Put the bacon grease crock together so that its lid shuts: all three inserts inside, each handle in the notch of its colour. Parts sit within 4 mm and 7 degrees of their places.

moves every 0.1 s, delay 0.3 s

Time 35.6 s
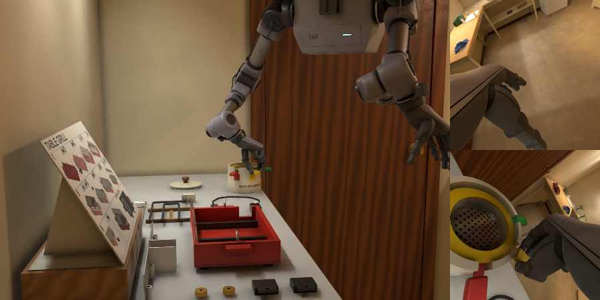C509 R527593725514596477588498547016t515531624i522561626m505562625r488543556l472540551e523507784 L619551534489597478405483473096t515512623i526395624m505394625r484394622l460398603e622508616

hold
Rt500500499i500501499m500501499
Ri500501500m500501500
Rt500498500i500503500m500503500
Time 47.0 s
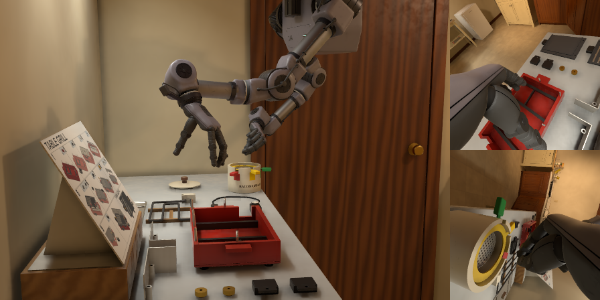C509 R519577745431555453558503419000t515541624i521552626m505549625r489541560l473538554e596503810 L480551565477597491411483543096t515512623i526395624m505394625r484394622l460398603e537508624

R500501500505500512500t500503499
R500501499505500512500
R501501500505501512500
R501502500504501513500
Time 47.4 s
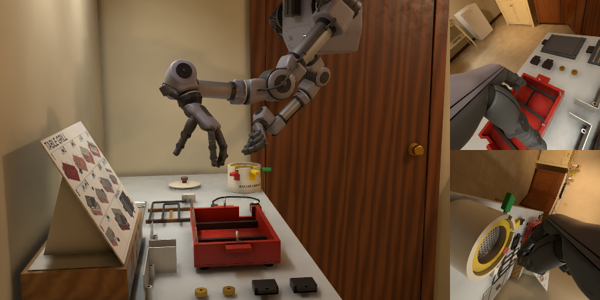C509 R518577745423546456556518419000t515541624i521552626m505549625r488541560l473539554e600502808 L480551565477597491411483543096t515512623i526395624m505394625r484394622l460398603e537508624

R501503500504500512500
R500503499505500513500
R500504499505500513500
R500504500505500512500
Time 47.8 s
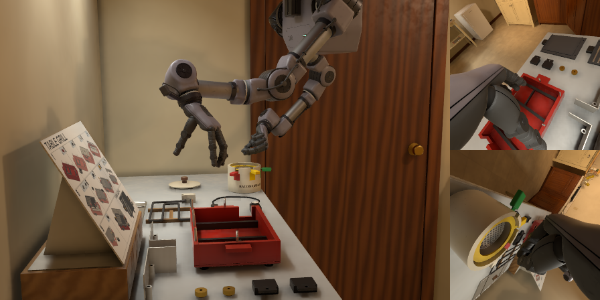C509 R518577745415534459551532421000t515541624i521552626m505549625r488541560l473539554e605502803 L480551565477597491411483543096t515512623i526395624m505394625r484394622l460398603e537508624

R500504500505500511500
R500502500503500508500
hold
hold
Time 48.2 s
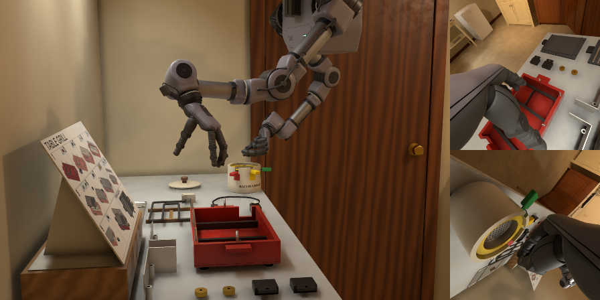C509 R518578745411522461545546424000t515541624i521552626m505549625r488541560l473539554e609503798 L480551565477597491411483543096t515512623i526395624m505394625r484394622l460398603e537508624

hold
R494499502498502498500
R487497504496504496500t500496500i500505501m500506501r500500502l500500502
R475496508493506492500t500484501i501516501m500517501r500499504l500499504
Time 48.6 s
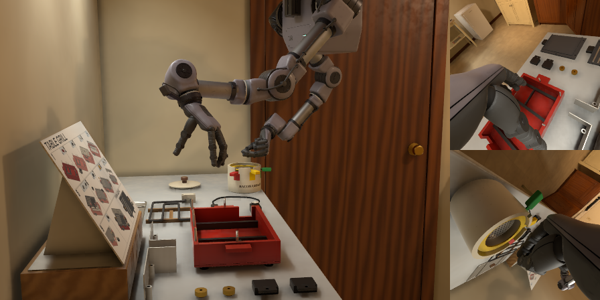C509 R518578745410518461542550424000t515541624i521552626m505549625r488541560l473539554e610504795 L480551565477597491411483543096t515512623i526395624m505394625r484394622l460398603e537508624

R465497511491509489500t500476501i502522501m500527501r500499505l500499504
R453500515489512486500t500478500i502521499m500522500r500499504l500499503
R446504516488514484500i501514499m500514500l500500502
R443510518489516483500
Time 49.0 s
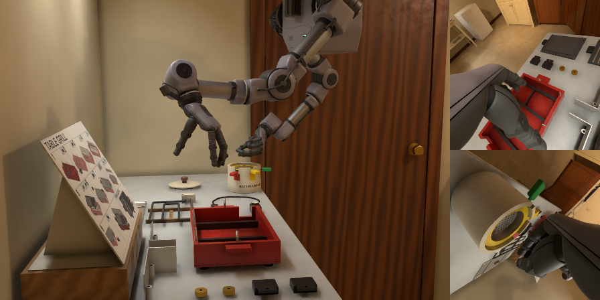C509 R511577747409522465541541419011t515533625i522560626m505559625r489541563l473538557e607505797 L480551565477597491411483543096t515512623i526395624m505394625r484394622l460398603e537508624

R443515519490516483500
R444520518490516483500
R444523518490516484500
R451525514492513487500
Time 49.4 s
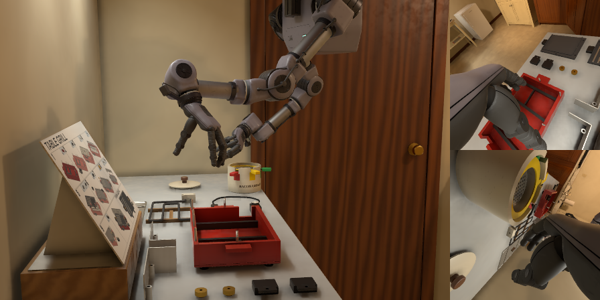C509 R492580754410536477532521408046t515516624i523578626m505577625r489540566l473538559e592512802 L480551565477597491411483543096t515512623i526395624m505394625r484394622l460398603e537508624

R460525510494510490500
R474522505497506494500
R486516501499503497500
R496509500
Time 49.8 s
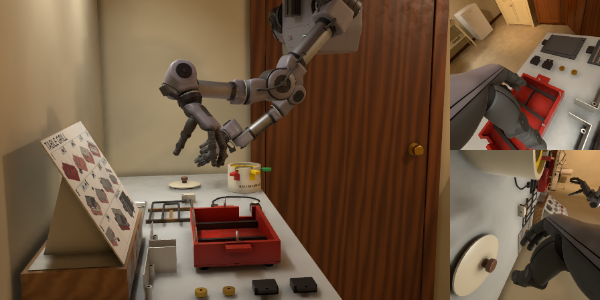C509 R468590762417554490513502401048t515515624i523578626m505578625r489540566l473538560e573521799 L480551565477597491411483543096t515512623i526395624m505394625r484394622l460398603e537508625

hold
R500500500
hold
R499501500t500502500i500498500m500498500
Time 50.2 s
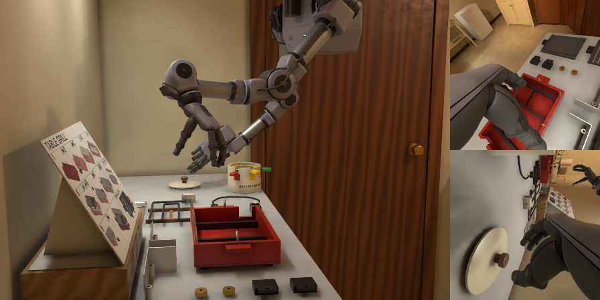C509 R463596763419557492509500400048t515515624i523578626m505578625r489540566l473538560e564524793 L480551565477597491411483543096t515512623i526395624m505394625r484394622l460398603e537508625

R496508500t501505500i500497500
R492515499t500502500i500498500
R489520498t501505499i500497499m500497499
R489520499t500501500i500498500m500498500
R491517500t500503500i500495500m500495500
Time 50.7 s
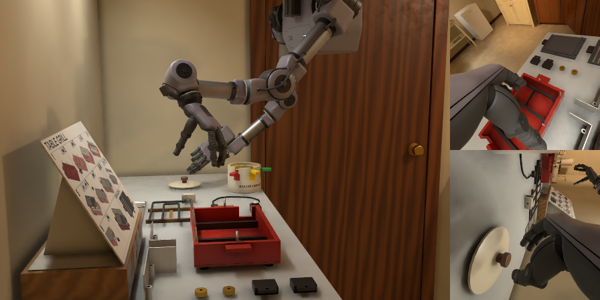C509 R462598763419557492509500400043t515518624i523576626m505576625r489540566l473538560e563525793 L480551565477597491411483543096t515512623i526395624m505394625r484394622l460398603e537508624

R494512500t500502500m500496500
R497507499t500503501i500495500m500495500
R498504500t500503501i500495500m500495500
Rt500503500i500495500m500495500
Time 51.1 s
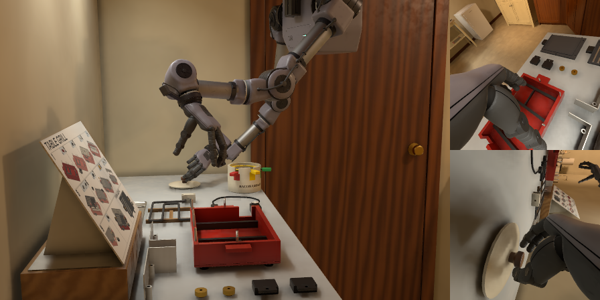C509 R457606762418557492509499400037t515521624i523573625m505573625r489540566l473538560e555527786 L480551565477597491411483543096t515512623i526395624m505394625r484394622l460398603e537508624

Rt500505500i500495500m500495500
Rt500505500i500495500m500495500
Rt499500500i500495500m500495500
Rt500499500i499494500m500500499
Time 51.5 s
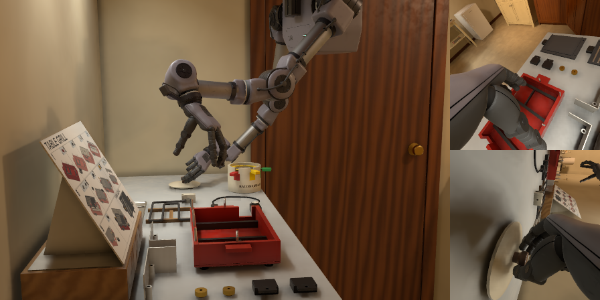C509 R457607762418557492509500400029t515524625i522567625m505567625r489540566l473538560e552528785 L480551565477597491411483543096t515512623i526395624m505394625r484394622l460398603e537508624

Rt501510498i500496499m500496498
Rt502525493i499492497m500491496r500501498l500500498
Rt503531490i499490496m500488496r500500497
Rt503528490i499489495m500488495l500500497
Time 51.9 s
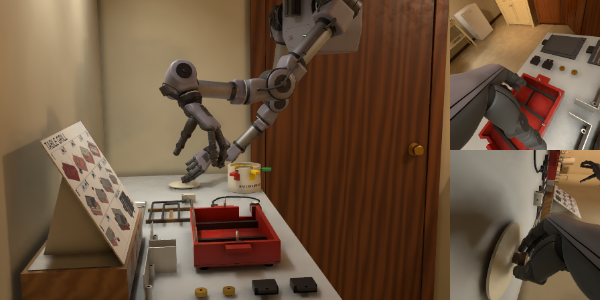C509 R457607762419557492509500400025t515523625i522563626m505564626r489540566l473538560e552528785 L480551565477597491411483543096t515512623i526395624m505394625r484394622l460398603e537508624

Rt503527491i499487496m500486495r500500497
Rt503528490i499486495m500484494r500500497l500500498
Rt504531488i499484494m500483492l500500498
R500499500t505536485i499482493m500481491r500500497l500500498
R500494500l500500498
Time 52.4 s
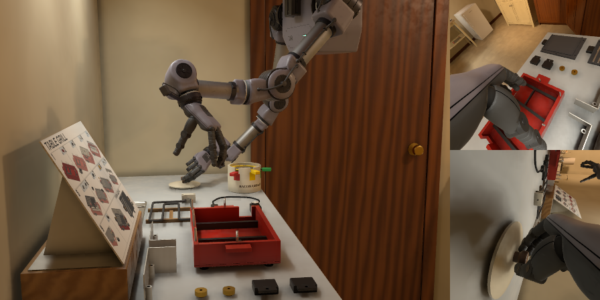C509 R457607762419557493509500400021t515528624i522563625m505565625r489540563l473538557e552528785 L480551565477597491411483543096t515512623i526395624m505394625r484394622l460398603e537508624

R501487500r500501497l500501498
R505475500500499500500t504533486i499484494m500483492l500501498
R512464499500497500500t502528489i499487495m500486494r500501498l500501498
R527458496500492500500t502531487i499485494m500484493r500501498l500501498
R542456492499488500500t502534485i499483493m500482492r500501499
